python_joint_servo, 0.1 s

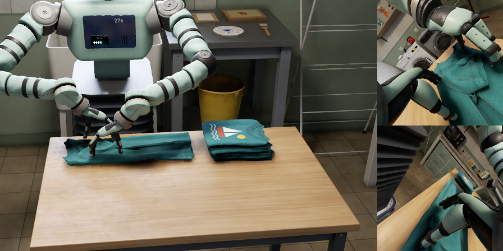R joints 53 47 -60 112 98 -66 -11, 388 -49 39, 0 2 -100, -5 100 2, 81, tips 13 -8 104, 18 85 106, 3 86 105. L joints 74 33 -74 80 109 -53 -21, 503 -22 38, 0 -3 -100, -7 100 -3, 75, tips 12 5 105, 18 -83 105, 3 -83 105. Torso joints 240. Base. Camera 2079 33 941, -88 12 -46, 12 99 2
right.servo_j([0.933, 0.827, -1.040, 1.951, 1.705, -1.149, -0.185])
right.gripper.move(0.081)
right.move_thumb(0.013, -0.008, 0.104)
right.move_index(0.018, 0.085, 0.106)
right.move_middle(0.003, 0.086, 0.105)
left.servo_j([1.284, 0.584, -1.289, 1.399, 1.909, -0.922, -0.361])
left.gripper.move(0.075)
left.move_thumb(0.012, 0.005, 0.105)
left.move_index(0.018, -0.083, 0.105)
left.move_middle(0.003, -0.083, 0.105)
torso.move(0.240)
base.move(0.000, 0.000, 0.000)

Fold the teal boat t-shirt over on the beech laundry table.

right.servo_j([0.913, 0.817, -1.046, 1.932, 1.684, -1.136, -0.209])
right.gripper.move(0.080)
right.move_index(0.018, 0.086, 0.106)
left.servo_j([1.281, 0.577, -1.314, 1.383, 1.908, -0.890, -0.386])
left.move_middle(0.003, -0.082, 0.105)
